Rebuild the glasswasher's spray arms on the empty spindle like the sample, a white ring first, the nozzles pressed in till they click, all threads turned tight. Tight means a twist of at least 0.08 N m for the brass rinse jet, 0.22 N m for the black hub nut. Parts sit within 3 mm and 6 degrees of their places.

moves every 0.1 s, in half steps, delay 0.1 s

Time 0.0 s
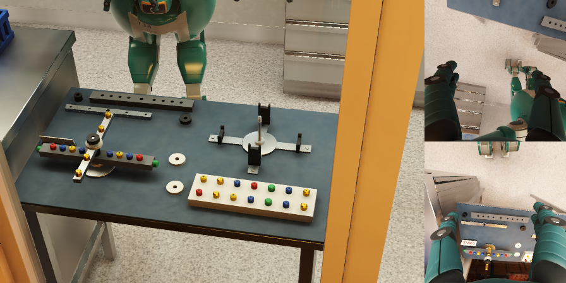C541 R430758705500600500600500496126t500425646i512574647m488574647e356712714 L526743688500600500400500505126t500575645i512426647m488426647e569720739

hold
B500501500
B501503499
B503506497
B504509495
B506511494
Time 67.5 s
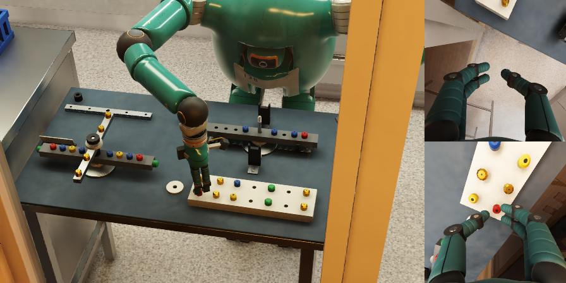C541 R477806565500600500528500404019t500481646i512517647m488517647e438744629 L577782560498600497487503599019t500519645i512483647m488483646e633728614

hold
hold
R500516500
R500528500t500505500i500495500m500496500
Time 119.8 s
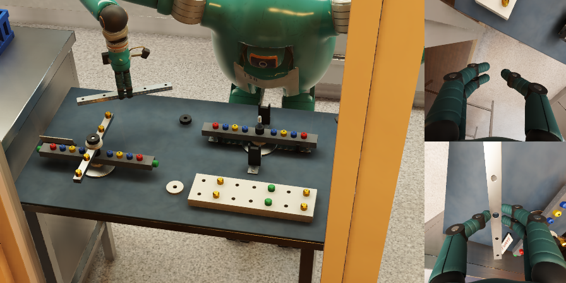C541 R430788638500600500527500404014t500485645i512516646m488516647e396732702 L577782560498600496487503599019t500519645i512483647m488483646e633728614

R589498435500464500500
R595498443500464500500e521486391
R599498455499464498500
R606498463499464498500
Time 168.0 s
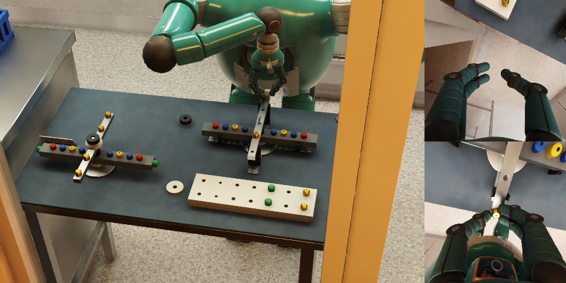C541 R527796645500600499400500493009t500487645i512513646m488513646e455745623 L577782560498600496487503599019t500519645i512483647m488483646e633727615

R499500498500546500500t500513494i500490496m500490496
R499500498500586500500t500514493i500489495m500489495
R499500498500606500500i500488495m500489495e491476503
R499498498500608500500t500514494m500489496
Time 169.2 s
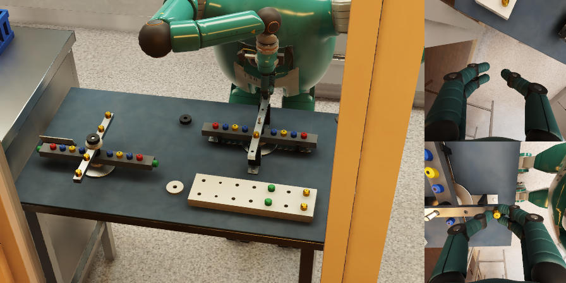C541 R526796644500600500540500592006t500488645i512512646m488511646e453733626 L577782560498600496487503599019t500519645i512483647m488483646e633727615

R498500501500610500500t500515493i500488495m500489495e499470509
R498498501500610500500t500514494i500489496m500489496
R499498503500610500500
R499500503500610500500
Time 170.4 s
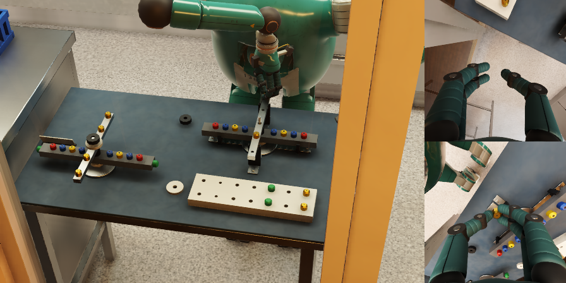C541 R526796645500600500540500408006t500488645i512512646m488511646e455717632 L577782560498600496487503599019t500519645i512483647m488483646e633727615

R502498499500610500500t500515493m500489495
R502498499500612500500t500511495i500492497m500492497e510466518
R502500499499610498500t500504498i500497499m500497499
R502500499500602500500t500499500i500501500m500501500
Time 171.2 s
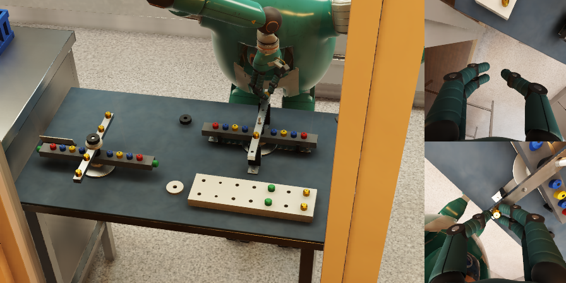C541 R526796645500600500425500433012t500485645i512515646m488514646e458707637 L577782560498600496487503599019t500519645i512483647m488483646e633727615

R498500501500392500500m500501500
R498500501500390500500t500499500m500501500e490532482
R498500501500388500500m500501500
R498500501500388500500t500499500m500501500
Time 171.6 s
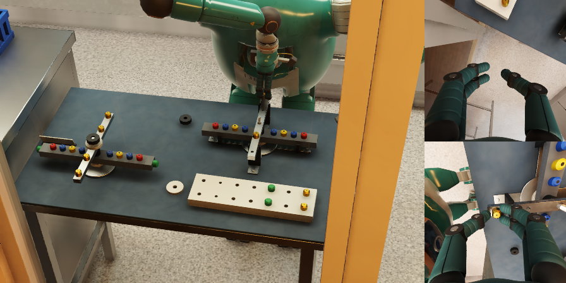C541 R526796645500600500493500400015t500483645i512516646m488515646e456714633 L577782560498600496487503599019t500519645i512483647m488483646e633727615

R497500499501388502500m500501500e493532486
R499500498501388502500i500501500
R499500498500390500500e497526491
R499500498500390500500
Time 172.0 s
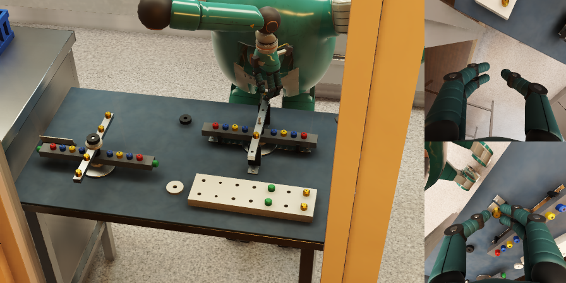C541 R526796645500600500569500427016t500483645i512516646m488516646e454721630 L577782560498600496487503599019t500519645i512483647m488483646e633727615

R499500498500390500500
R499502498500388500500e494528489
R499500498500388500500
R499500498498388501500
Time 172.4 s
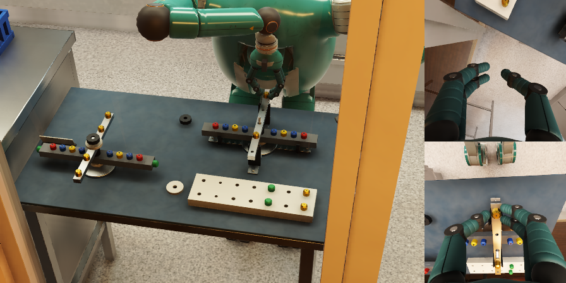C541 R526796645500600500599500489016t500483645i512517646m488516646e453725629 L577782560498600496487503599019t500519645i512483647m488483646e633727615

R501500497500390500500e502522493
R502500499501390502500
R502500499501390502500
R502500499500388500500
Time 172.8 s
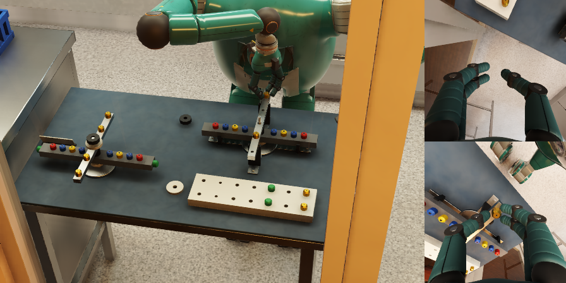C541 R526796644500600500569500573016t500483645i512517646m488516646e453732626 L577782560498600496487503599019t500519645i512483647m488483646e633727615

R502500499500388500500e500520494
R500500500500390500500
R502500499500390500500
R502502499500390500500
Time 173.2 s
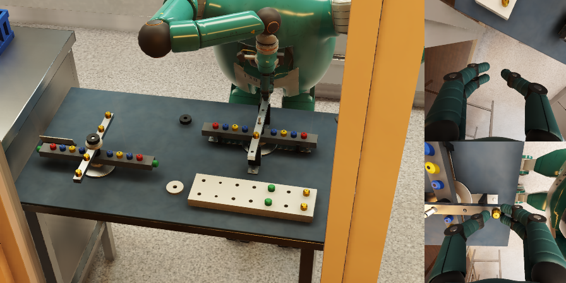C541 R526796644500600500494500600016t500483645i512517646m488516646e453737625 L577782560498600496487503599019t500519645i512483647m488483646e633727615

R503500501498388501500e506520494
R501500502498388501500
R501500502501388502500
R501500502501388502500t500504500i500496500m500496500e507520495
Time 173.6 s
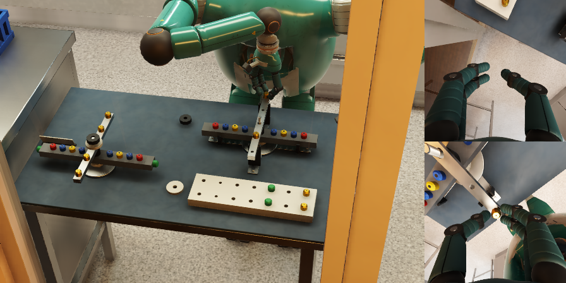C541 R526796644500600500423500564016t500483645i512517646m488516646e455743624 L577782560498600496487503599019t500519645i512483647m488483646e633727615

R501500502500390500500t500505500m500495500
R501500502500398500500i500496500
R500502500500434500500t500500499i500495500m500495500
R500500500500476500500t500505498i500497499m500497499
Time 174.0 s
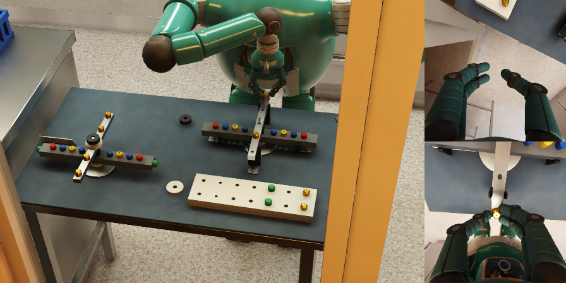C541 R527796645500600500400500494010t500486646i512514647m488513647e455746623 L577782560498600496487503599019t500519645i512483647m488483646e633727615

R500500500t500513494i500492496m500492496
Rt500517492i500490495m500490495
R500500500500508500500t500516493
R499500498500546500500i500489496e497482503
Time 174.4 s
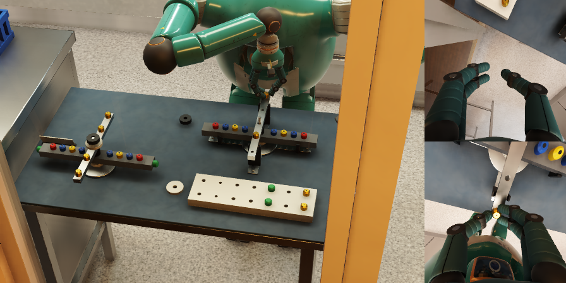C541 R527796645500600500401500490007t500488645i512512646m488511646e455747623 L577782560498600496487503599019t500519645i512483647m488483646e633727615

R499500498500586500500m500490496
R499498498500606500500
R499500498499610498500t500515493i500488495m500489495
R499500498499610498500t500516493
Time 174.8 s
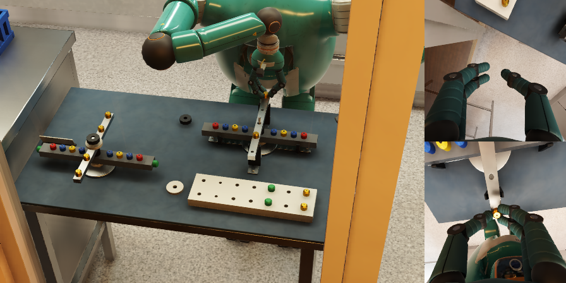C541 R527796644500600500413500549006t500488645i512512646m488511646e454742624 L577782560498600496487503599019t500519645i512483647m488483646e633727615

R497500499500612500500i500487495m500488495e495476504
R498500501500612500500t500517492i500486494m500487495
R498500501500612500500
R498498501500610500500t500519491i500485494m500486494e496476506
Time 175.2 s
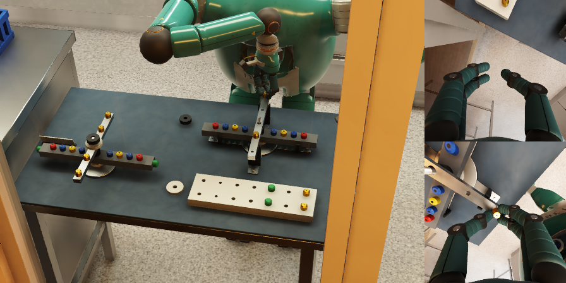C541 R526796644500600500476500597006t500488645i512512646m488511646e454738625 L577782560498600496487503599019t500519645i512483647m488483646e633727615

R497498499500612500500t500519490i500485493
R500500500499610498500t500520490i500484493m500485493e497468510
R498500501499610498500
R498498501500610500500
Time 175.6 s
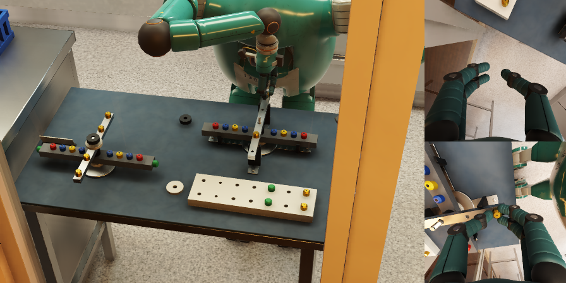C541 R526796644500600500554500584006t500488645i512512646m488511646e453732626 L577782560498600496487503599019t500519645i512483647m488483646e633727615

R499498503500612500500
R501500502500612500500
R501500502500610500500e503470509
R501500502500610500500
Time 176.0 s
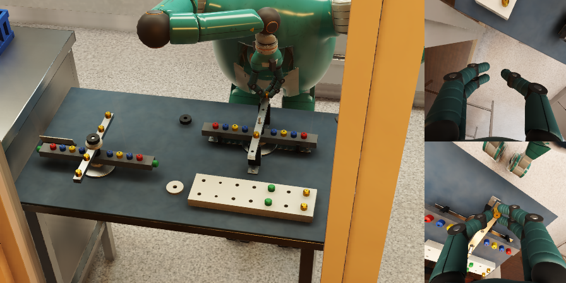C541 R526796644500600500598500518006t500488645i512512646m488511646e453727628 L577782560498600496487503599019t500519645i512483647m488483646e633727615

R501500502499610498500
R501500502499612498500e502470512
R500500500500612500500
R502498499500612500500
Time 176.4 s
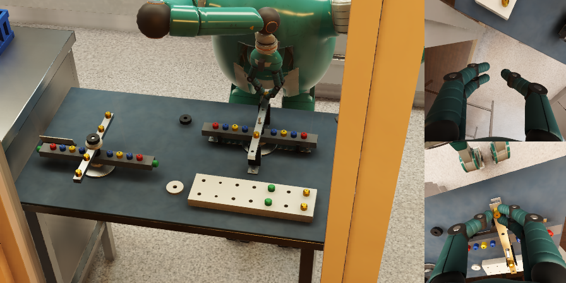C541 R526796645500600500581500441006t500488645i512512646m488511646e454721630 L577782560498600496487503599019t500519645i512483647m488483646e633727615

R503498501500612500500
R503500501499610498500e507468514
R502500499499612498500
R502500499500612500500
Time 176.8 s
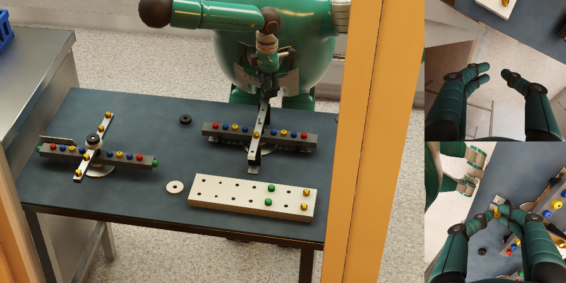C541 R526796645500600500512500401006t500488645i512512646m488511646e456714633 L577782560498600496487503599019t500519645i512483647m488483646e633727615

R502500499500610500500t500515493i500488495m500489495e512466517
R502500499500610500500t500505498i500496499m500496499
R501498497500604500500t500499500i500501500m500501500
R501498497500566500500t500498500i500502500m500502500
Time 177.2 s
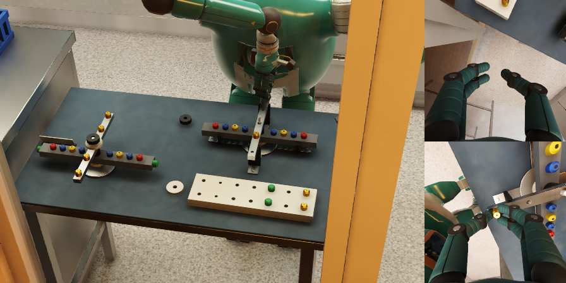C541 R526797645500600500436500423007t500487645i512513646m488511646e458708636 L577782560498600496487503599019t500519645i512483647m488483646e633727615

R500500500500518500500t500498500i500503500m500503500
R498500501500462500500e494508496
R498500501500418500500
R498500501500398500500
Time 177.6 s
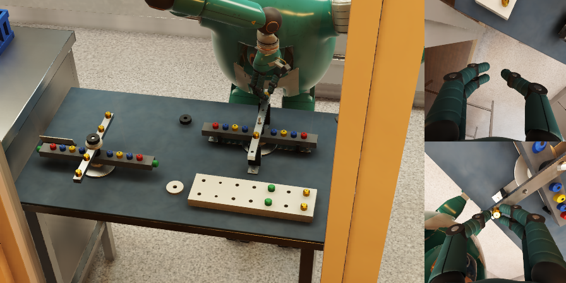C541 R526796645500600500437500422013t500485645i512515646m488514646e457709635 L577782560498600496487503599019t500519645i512483647m488483646e633727615

R498500501500396500500e491528486
R498500501500394500500i500499500
R498500501500396500500
R497502499500396500500e493530487
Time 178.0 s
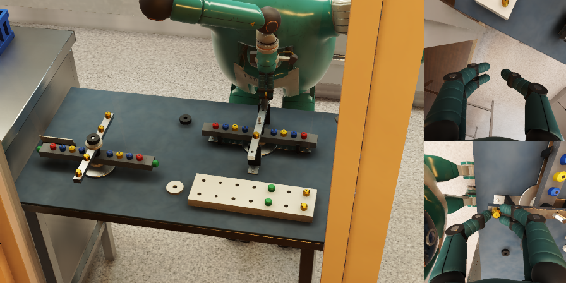C541 R526796645500600500509500400013t500485645i512515646m488514646e455716632 L577782560498600496487503599019t500519645i512483647m488483646e633727615

R499502498501396502500
R500500500501394502500
R500500500500394500500e494526489
R497500499500394500500
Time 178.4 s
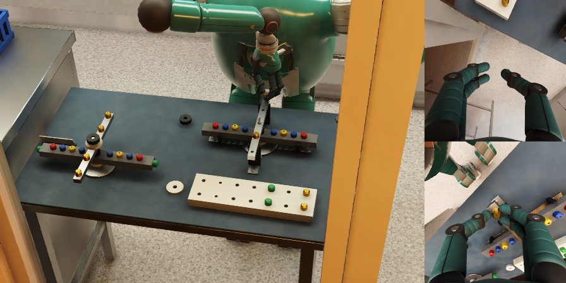C541 R526796645500600500575500434013t500485645i512515646m488514646e454722630 L577782560498600496487503599019t500519645i512483647m488483646e633727615

R497500499500394500500
R499500498500396500500e497522492
R501500497500396500500
R501500497500394500500
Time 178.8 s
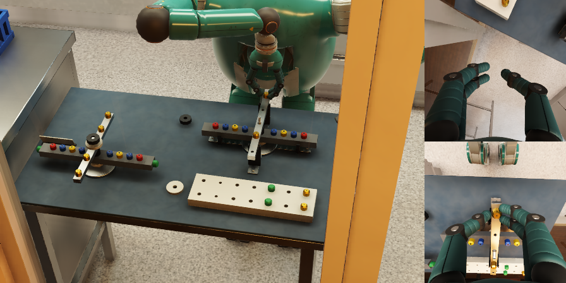C541 R526796645500600500600500506013t500485645i512515646m488515646e453727628 L577782560498600496487503599019t500519645i512483647m488483646e633727615

R499500498501396502500
R502500499499396503500e506520492
R502500499500394500500
R502500499500396500500
